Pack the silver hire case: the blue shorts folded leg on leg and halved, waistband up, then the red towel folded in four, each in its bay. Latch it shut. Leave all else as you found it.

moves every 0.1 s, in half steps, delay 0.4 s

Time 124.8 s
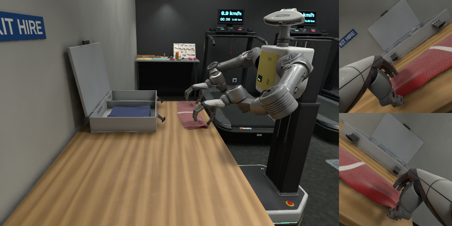C520 R543611618466594499406466495061t512511634i525589635m507589635r488589632e598571707 L547611526466594499594534504061t512489634i524411635m506411635r489411632e603559441

R500462500501500482500e486474497 L500462500501500482500
R498456499503500483500e493520487 L500456500501500482500
R498452499502500485500e499560477 L498452499501500482500
R500454500502500485500e493548476 L497452501500500484500e496476500
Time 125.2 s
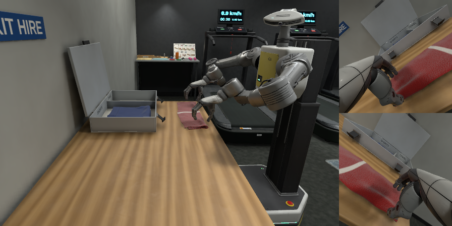C520 R543608618480598499402480495060t512513634i525589635m507588635r489589632e594564707 L547608526480598499598520505060t512487634i524411635m506411635r489411632e600551441

R502460501501500487500e486514481 L500458500500500488500e500496500
R500468500501500489500 L501468498500500491500e497490501
R500478500 L501478498499500493500
R500488500501500498500
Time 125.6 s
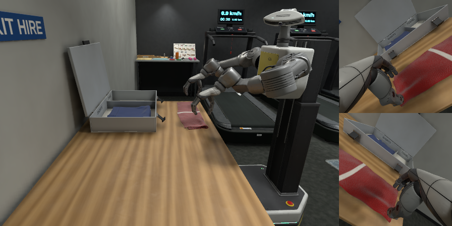C520 R543599618493600499400493495060t512513634i525589635m507588635r489589632e593567705 L547599526493600500600507505059t512487634i524411635m506411635r489411632e599540441

R502496501
hold
hold
hold
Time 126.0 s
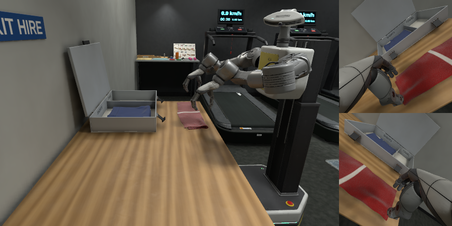C520 R543593618499600500400499495060t512513634i525589635m507588635r489589632e590567703 L547593525500600500600500505059t512487634i524411635m506411635r489411632e599537441

R493500492500502496500 L492500509500500496500
R486500481499502493500 L483500518499500493500
R475502470501500489500 L474502527501500489500
R471506466502500485500 L468504533502500485500
R470508463500500484500 L465508533500500484500
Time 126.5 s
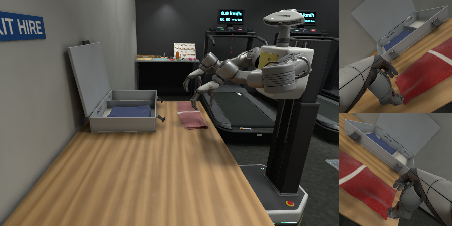C520 R543593618500600500400500495060t512513634i525589635m507588635r489589632e590566703 L547593526500600500600500505059t512487634i524411635m506411635r489411632e599537441

R472512464500500484500 L467510534500500484500
R473516467501500482500 L470514534503500483500
R473518467501500482500 L471518532503500483500
R473524467501500482500 L472524530501500482500
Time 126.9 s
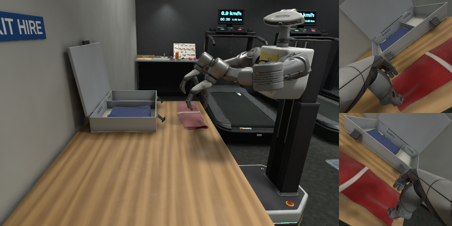C520 R537594611510599501401510496060t512513634i525589635m507588635r489589632e583566695 L541594532511599500599489505059t512487634i524411635m506411635r489411632e592537447

R476528468500500484500 L474528529501500482500
R481534473499500486500 L478534527502500485500
R487536479500500488500 L484536521500500488500
R492538486500500491500 L490538513499500493500
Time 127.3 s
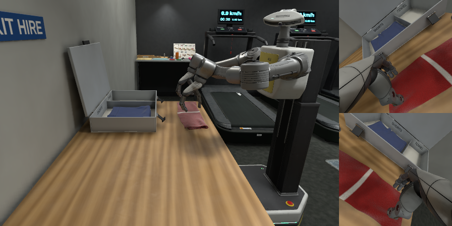C520 R531598603525597502403525496060t512513634i525589635m507588635r489589632e575567685 L534598539525597501597475505059t512487634i524411635m506411635r489411632e583538456

R498538492 L496538507500500496500e491516516
R501530498498500499500 L501530503e499516506
R502520501 L503520499e502516501
L503510499
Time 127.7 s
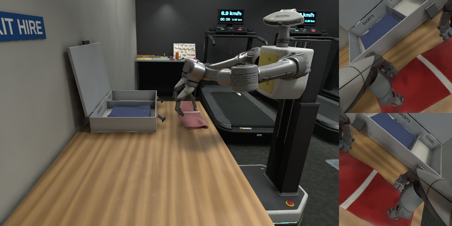C520 R528606598536593502407536496060t512513634i525589635m507588635r489589632e572569677 L530606544536593501593464504059t512487634i524411635m506411635r489411632e577541464

R503502499
hold
hold
R504498500 L504498500i501499500
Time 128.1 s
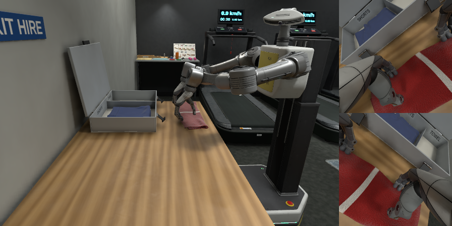C520 R527613597538593502407538496060t512513634i525589635m507588635r489589632e573572676 L529613545538593501593462504059t512487634i524411635m506411635r489411632e577545466

R506500501 L507500499
R509500500 L509500500
R512498500i500500501 L512498500
R513498501 L513498501
R513500501 L513500501i500500501
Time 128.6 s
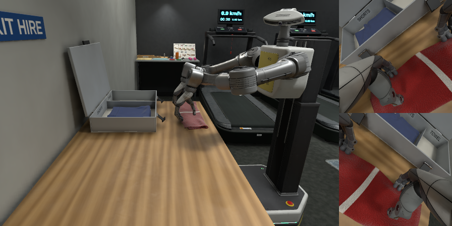C520 R527613597537593501407537496059t512513634i525589635m507588635r489589632e573572676 L529613545537593502593463504059t512487634i525412635m506411635r489411632e577545466

R513500501i499499500 L513500501
R513500501 L513500501
R513500501 L513500501
R512498500m500501500 L512498500i499501500
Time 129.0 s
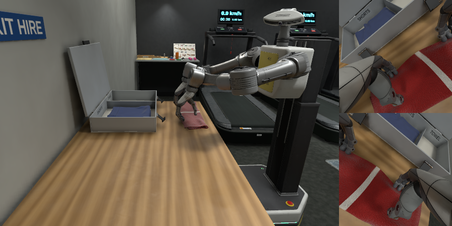C520 R529613597537593501407537496060t512513634i525589636m507588635r489589632e573573677 L531613545537593502593463504060t512487634i525411635m506411635r489411632e577545465

R509498500 L509498500
R506498501i501500499 L506498501i499501499
R503492502 L504494500
R503486502 L504486500
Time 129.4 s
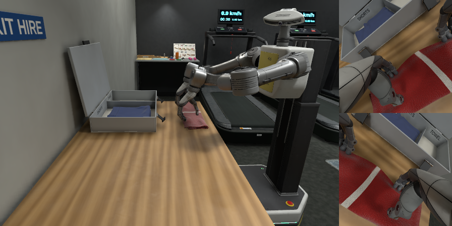C520 R532613597537593501407537496059t512513634i524588636m507588635r489589632e574574678 L534613545537593502593463504060t512487634i525411636m506411635r489411632e578545464

R503476499 L503476499
R503468499m500499500 L502468501i501499500
R503462499e483460502 L502460501
R502456501e482446508 L502456501
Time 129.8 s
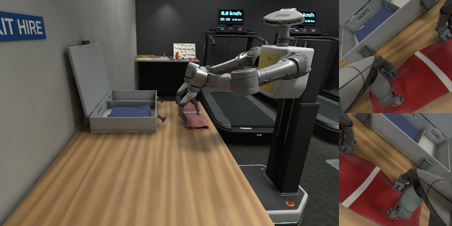C520 R533612597537593501407537496060t512513634i525588635m507589635r489589632e574573678 L535612545537593502593463504059t512487634i524412635m506411635r489411632e578545464

R502462501e486458504 L503462499
R500472500 L502472501
R503486499 L502486501
hold
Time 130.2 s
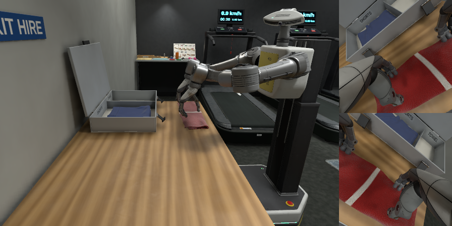C520 R533606597537593501407537496059t512513634i525588635m507589635r489589632e572569679 L535606545537593502593463504060t512487634i525412635m506411635r489411632e578542463

hold
hold
R503498506501500503500t499497500i500504501m500504500r500503500 L504498505501500503500t499504499i500496500m500496500r500496500
R505498512501500507500t499494500i500507501m500507500r500507500 L506500510501500507500t499507499i500493500m500493500r500492500
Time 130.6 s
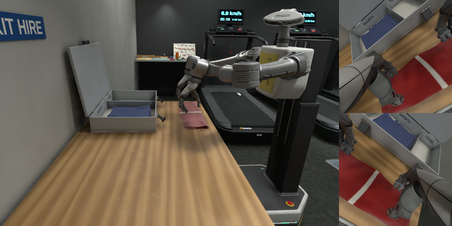C520 R533600597537593501407537496059t512513634i525588635m507588635r489589632e570563679 L535600545537593502593463504060t512487634i525411635m506411635r489411632e578538463

R507500520500500512500t498491500i500509500m500510500r500509500 L507500516499500511500t498510499i500490500m500490500r500490500
R509502525499502513500t498490500i500510500m500510500r500510500 L507502520499500513500t498510500i500490500m500490500r500490500
R510504526499502513500t498489500i500510500m500510500r500510500 L506504522499500513500t498510500i500490500m500489500r500490500e493508512
R509504525499500513500t498490500i500509500m500509500r500509500 L509508521499500513500t498510500i500491500m500490500r500490499e493510512
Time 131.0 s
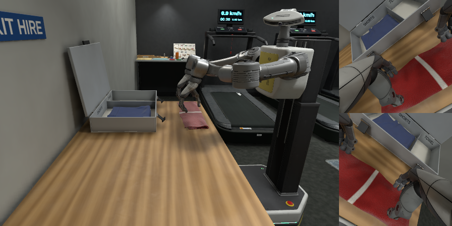C520 R533600598536593502407536496063t512511634i525591636m507591635r488591632e571563680 L535600546536593502593464504064t512489634i525409635m506409635r489409632e578538463

R509508525498498515500 L508508518500500516500i500493500e495514509
R510510524500500516500 L508510518500500516500r500497500
R508510523500500516500 L506510517499500518500
R506512522500500516500t500501500 L507514516499500518500
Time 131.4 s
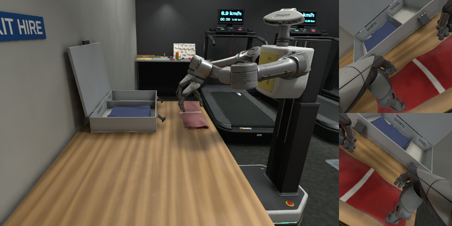C520 R534601603526596501404526496090t510498634i525605636m507604636r488605632e575563686 L536601550527596501596473505091t510503634i525395635m507395635r488395632e577540465

R507514520500500516500 L507516516500500516500
R504516521499500513500 L506516515499500513500
R505520516499500511500 L505518512500500512500
R506522515499500511500 L504520509499500511500
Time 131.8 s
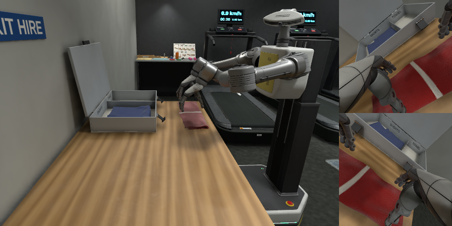C520 R535604609514599501401514496098t509493634i525608636m507608636r488608632e580566692 L537604554514599501599486505101t509508633i525390635m507391635r488390632e576543467

R504522509500500509500 L504524505500500509500
R503524504501500507500 L503524502502502505500
R503524499 L503524499501502503500
R503520499 L503522499
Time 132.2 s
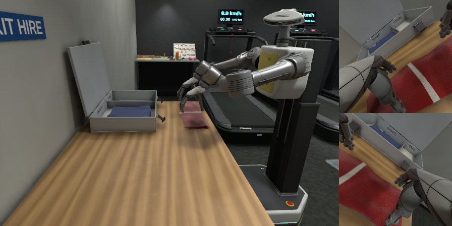C520 R535608613504600500400504496097t509494634i525608636m507608636r488608632e586569697 L537608557504600500600496505101t509508633i525390635m507391635r488390632e575548469

R503516499 L503518499
R501510498 L501510498
R501504498 L501504498e499498502
R503500499
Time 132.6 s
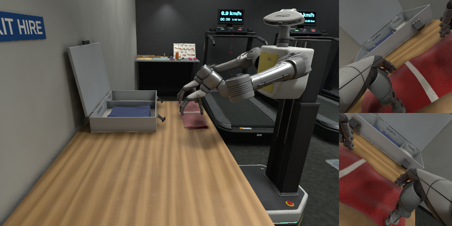C520 R535613614500600500400500496097t509494634i525608636m507608636r488608632e590573699 L537613558500600500600500504101t509508633i525390635m507391635r488390632e575553470

hold
hold
hold
R501500498 L503500499
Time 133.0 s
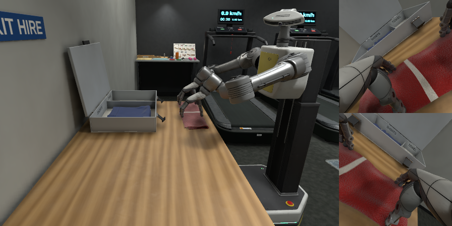C520 R535615614500600500400500496097t509494634i525608636m507608636r488608632e591575699 L537616557500600500600500504101t509508633i525390635m507391635r488390632e576555470

R503502499
R503504499
R503504499 L502500501t500499500
L502502501
Rt500499499
L501500498t500499501
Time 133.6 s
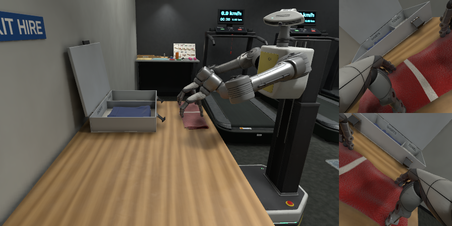C520 R535616614500600500400500496097t509494634i525608636m507608636r488608632e591575699 L537616557500600500600500504101t509508633i525390635m507391635r488390632e576555470

R500502500 L501502498
hold
hold
hold
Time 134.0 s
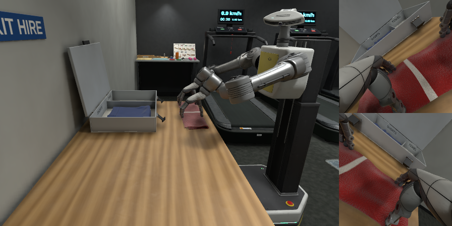C520 R535616614500600500400500496097t509494634i525608636m507608635r488608632e591576699 L537616558500600500600500504101t509508633i525390635m507391635r488390632e576555470

Rt501506501i500497500m500497500r500498500 Lt500498500i500504500m500504500r500503500
R500502500t501507501i500494500m500493500r500494500 L498502499t501494500i500508500m500508500r500506500
R498502499t501507501i500491500m500490500r500491500 Lt501491500i500510500m500506500r500509500
R496502500t501506500i500496500m500495500r500496500 L498502499t502490500i500505500m500506500r500504500
R496502500t501506500i500496500m500495500r500496500 L497502498t501495500i500504500m500505500r500504500
